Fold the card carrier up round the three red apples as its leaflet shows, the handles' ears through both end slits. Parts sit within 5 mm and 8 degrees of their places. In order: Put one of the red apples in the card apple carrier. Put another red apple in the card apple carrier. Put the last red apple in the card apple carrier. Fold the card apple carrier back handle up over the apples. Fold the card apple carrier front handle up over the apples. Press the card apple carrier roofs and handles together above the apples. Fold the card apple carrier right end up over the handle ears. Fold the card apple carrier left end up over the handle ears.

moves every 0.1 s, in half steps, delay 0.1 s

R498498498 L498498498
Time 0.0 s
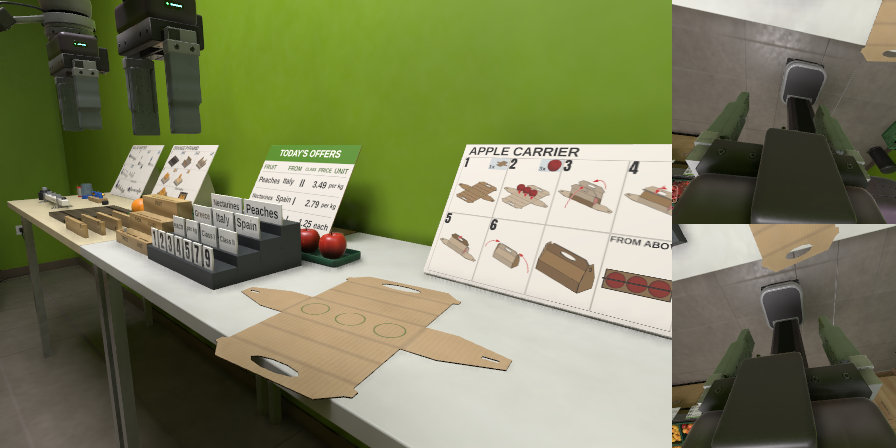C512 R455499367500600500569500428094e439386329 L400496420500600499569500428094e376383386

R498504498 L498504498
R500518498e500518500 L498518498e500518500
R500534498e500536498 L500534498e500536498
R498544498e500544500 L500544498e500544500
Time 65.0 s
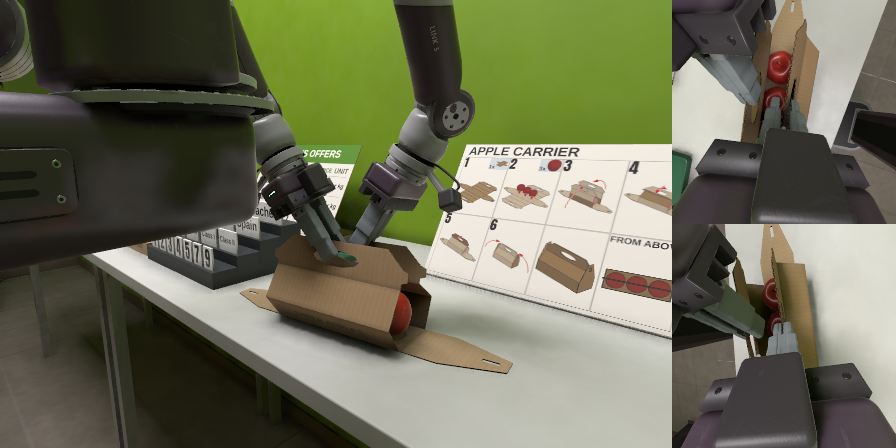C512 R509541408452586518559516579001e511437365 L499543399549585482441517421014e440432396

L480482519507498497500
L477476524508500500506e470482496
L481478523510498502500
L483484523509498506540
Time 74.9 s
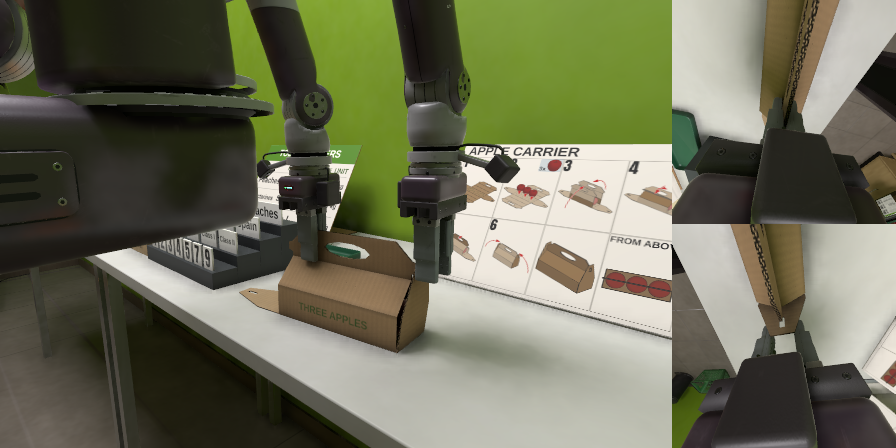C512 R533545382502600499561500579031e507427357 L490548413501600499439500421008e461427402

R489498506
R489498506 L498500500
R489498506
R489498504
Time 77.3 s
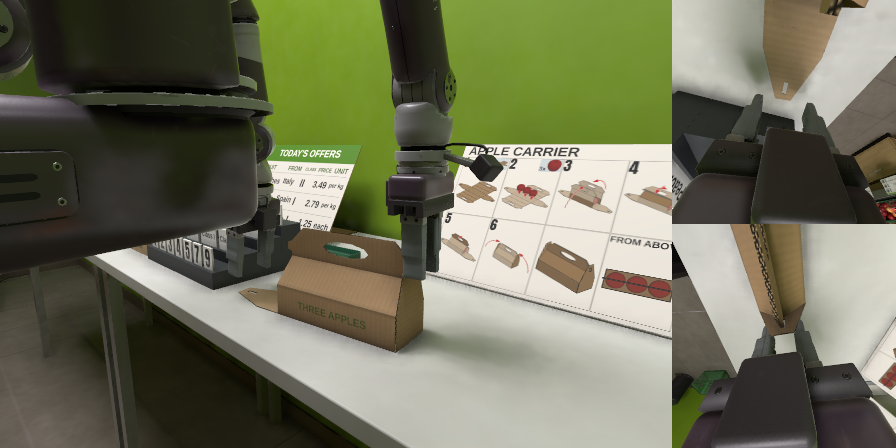C512 R529545385501600499561500579030e506427358 L458562437489599508439499421058e452438422

L496506501
hold
hold
L496516499
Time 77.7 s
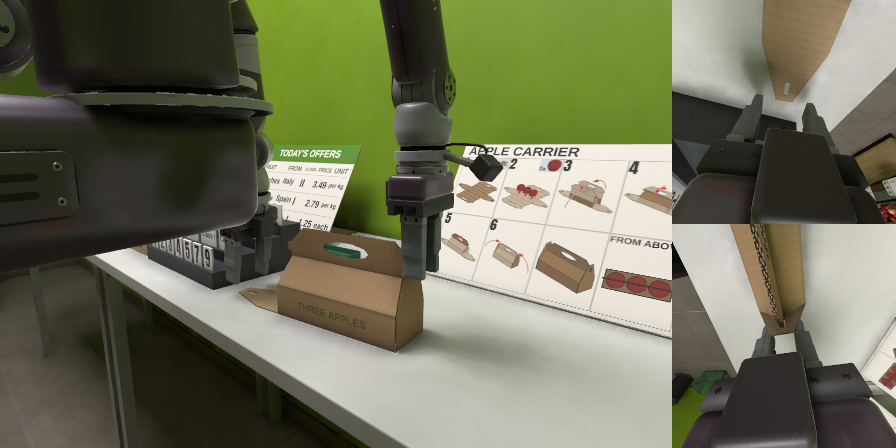C512 R529545385501600499561500579030e506427358 L458564438489599508439500421058e452439422

L494530501
L494526501
L496518499
L498510498
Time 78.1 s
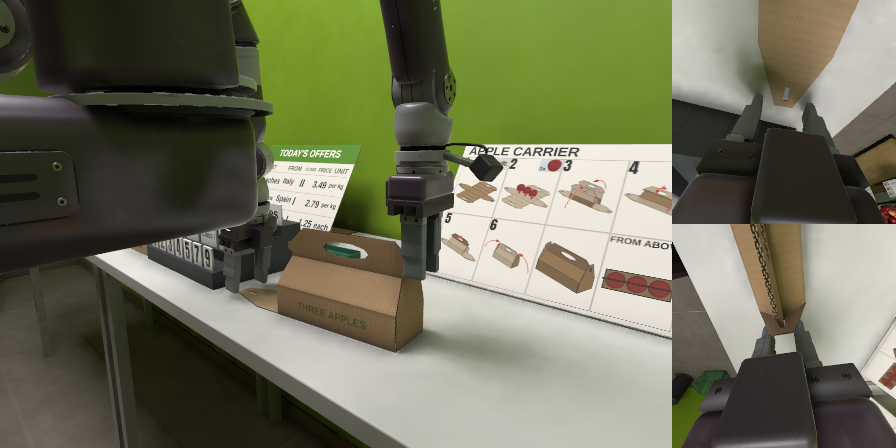C512 R529545385501600499561500579030e506427358 L457569438489599508439499421058e452444423

L500506498
L498504498
L498504500500500500494
L498506500
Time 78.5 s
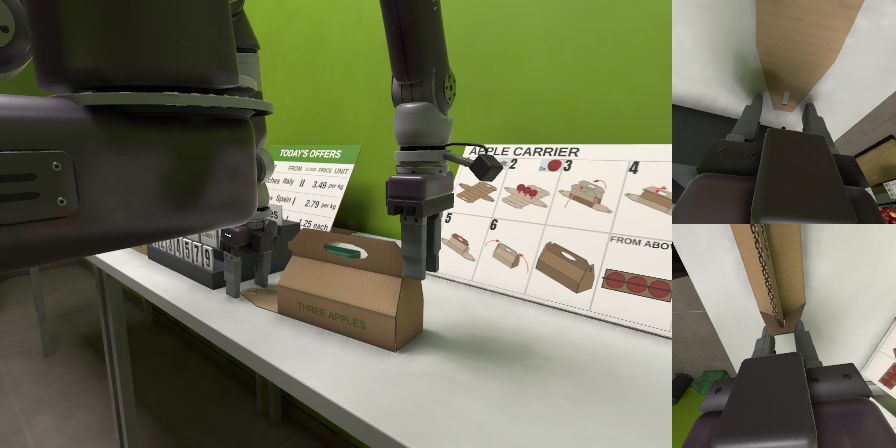C512 R529545384501600499561500579030e506427358 L457570438489599508439500421058e452445423

R498500500 L500506502502500498494
hold
L500508502500500500494
hold
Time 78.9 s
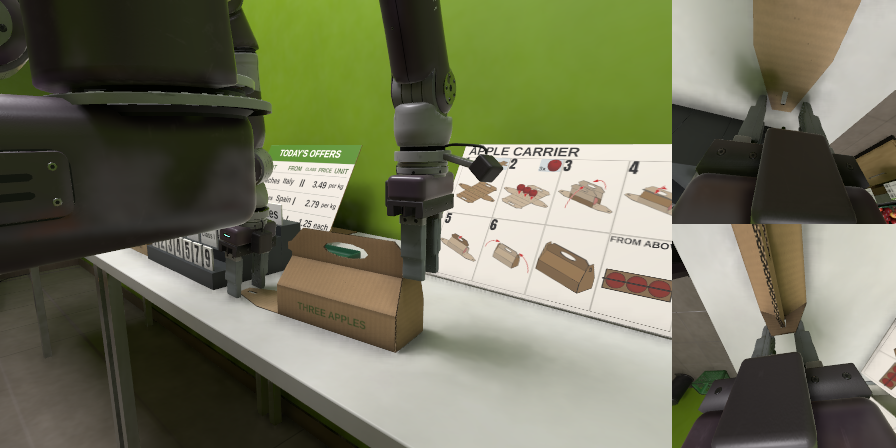C512 R529545384501600499561500579030e506428359 L456570437489599508439499421043e452445423

L503508507502500498494
hold
L503506507502500500494
L503500507
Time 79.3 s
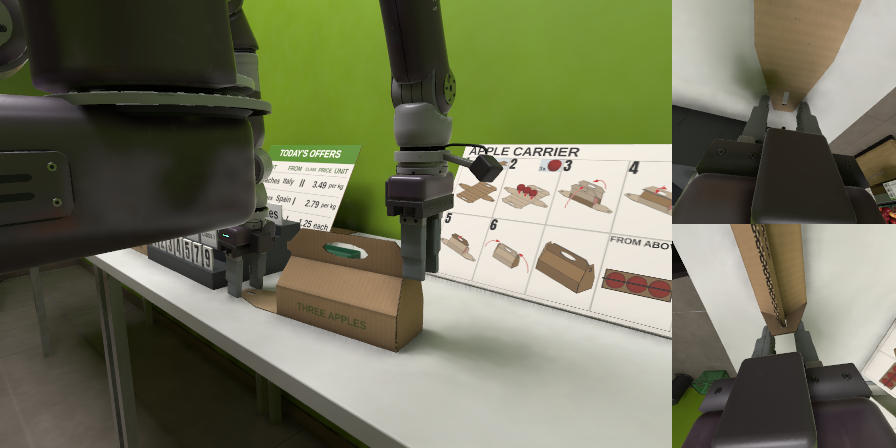C512 R529545384501600499561500579030e506428359 L456570437489599508439499421041e452445423

L503492505500500498500
L504474499
L505456493499500496500
L510448488497500493500
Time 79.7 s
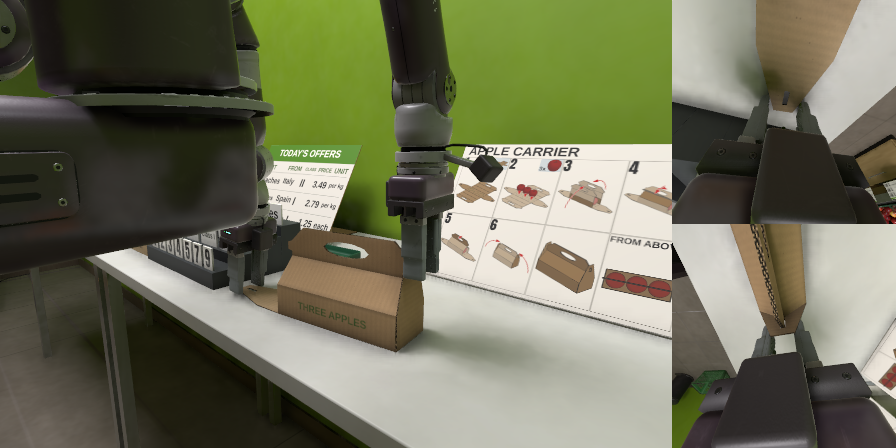C512 R529545385501600499561500579030e506427358 L457567438489599508439499421041e452440423

L517446485497500493500
L522450480495500495500
L529454475495500493504
L534460470495500493500
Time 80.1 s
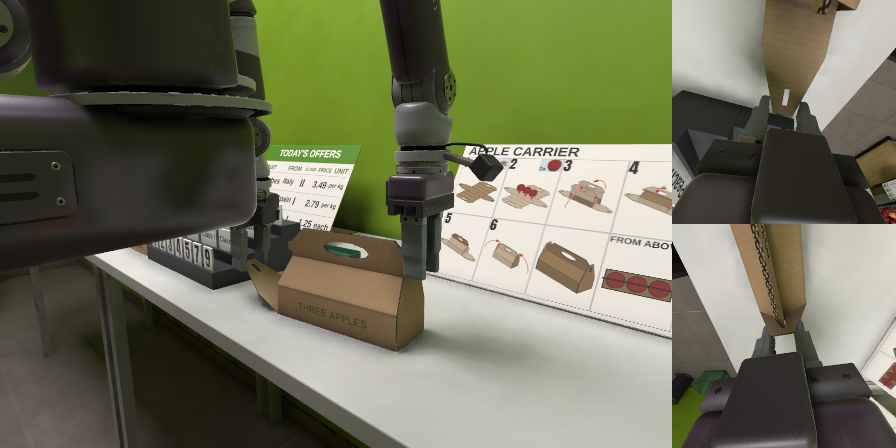C512 R529545384502600499561500579030e506427358 L461555435492600505439499421040e452429420

L539466467495500493500
L541474465495500493500
L542482463495500493500
L535490468497502495507
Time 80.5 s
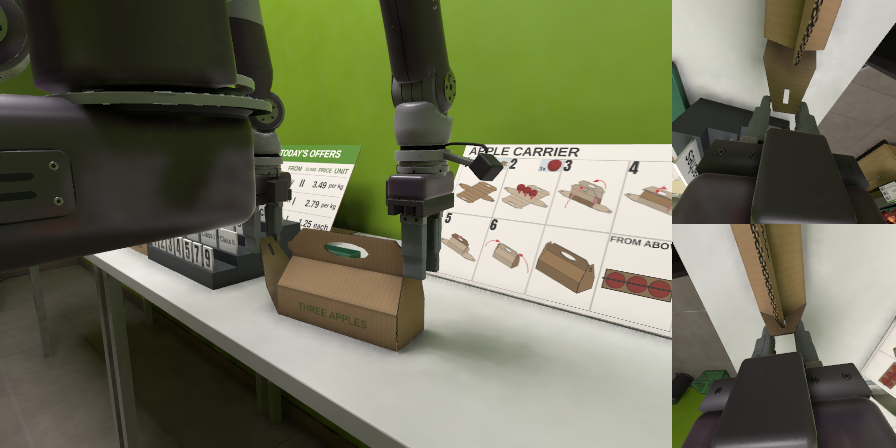C512 R529545384502600499561500579030e506427358 L469547428497600503439500421036e453423413

L522494478496502497500
L508494489
L501496496
hold
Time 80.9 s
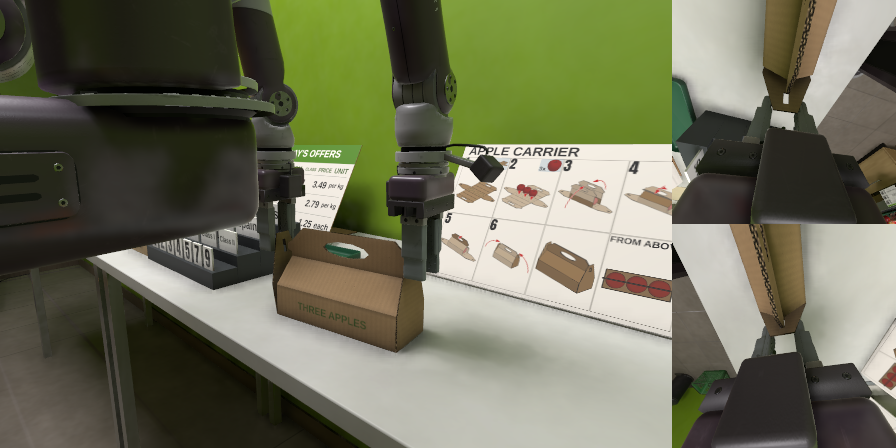C512 R529545384501600499561500579030e506427358 L474546425498600501438500421034e454423411

hold
L498498498500500500496
L503498494
L505498493
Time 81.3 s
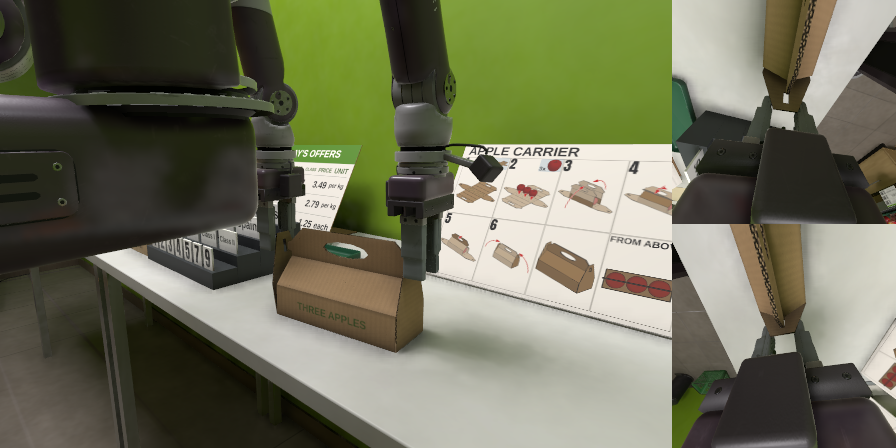C512 R529545384501600499561500579030e506427358 L474546425498600501438500421030e454423411

L508500491
L508500491
L506500491
L506500491
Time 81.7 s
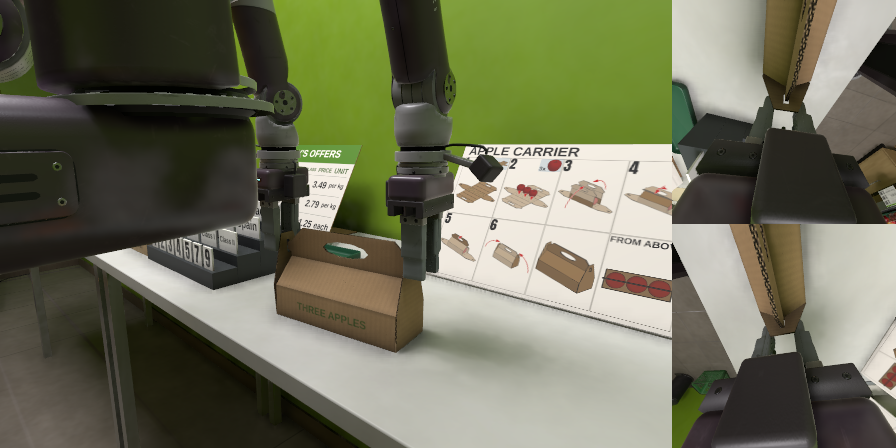C512 R529545384501600499561500579031e506427358 L476546423498600501439500421030e455423409

L506500491
L503500493
L501500496
L498500498500500498500
